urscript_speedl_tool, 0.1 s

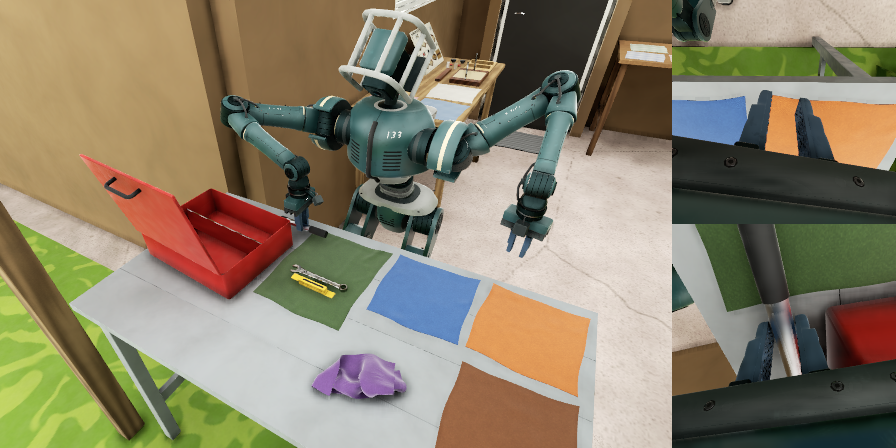R -128 778 1027, 1 100 0, -51 0 -86, 23. L 482 722 819, -1 100 0, 74 1 -67, 25. Base. Camera 833, -1 60 80, 100 2 0

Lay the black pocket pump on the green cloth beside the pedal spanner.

speedl(in_tool([0.046, 0.010, -0.002, -0.03, -0.06, 0.04]), a=5) # right
rq_move(213) # right
speedl(in_tool([0.000, 0.000, 0.000, 0.00, 0.00, 0.00]), a=5) # left
rq_move(198) # left
set_base([0.000, 0.000, 0.00])
